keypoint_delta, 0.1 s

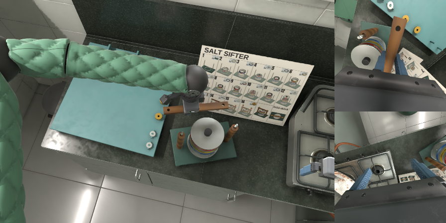R 465 784 109, 0 100 0, -97 0 24, 110. L 72 862 362, -1 100 0, -9 0 100, 25. Camera 1088, 0 93 38, 100 0 0

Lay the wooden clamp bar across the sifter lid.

R500500500 L528492467503501475499501524
